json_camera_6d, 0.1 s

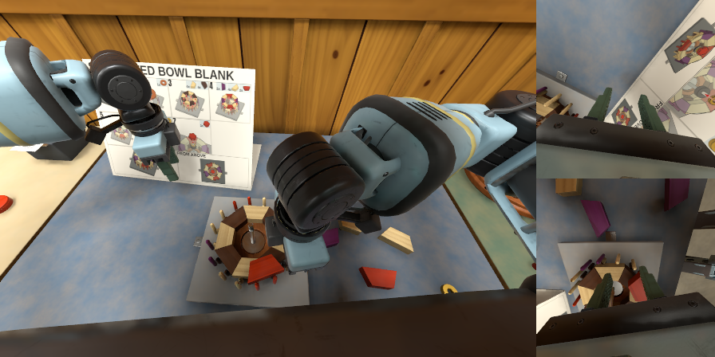R 42 128 350, 0 61 79, 16 78 -60, 47. L -232 -27 466, -1 61 80, -26 -77 58, 47. Base. Head -4 53. Camera 456, 0 -61 -80
{"right": {"position": [0.042, 0.128, 0.350], "rotation": [0.987, -0.126, 0.096, 0.158, 0.784, -0.600], "gripper": 0.047}, "left": {"position": [-0.232, -0.027, 0.466], "rotation": [-0.966, 0.200, -0.163, -0.258, -0.770, 0.584], "gripper": 0.047}, "base": [0.000, 0.000, 0.000], "head": [-0.070, 0.920]}

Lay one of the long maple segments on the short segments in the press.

{"right": {"position": [0.095, 0.115, 0.377], "rotation": [1.000, 0.019, -0.014, -0.024, 0.794, -0.608], "gripper": 0.047}, "left": {"position": [-0.231, -0.027, 0.466], "rotation": [-0.966, 0.199, -0.164, -0.258, -0.770, 0.584], "gripper": 0.047}, "base": [0.000, 0.000, 0.000], "head": [-0.067, 0.919]}
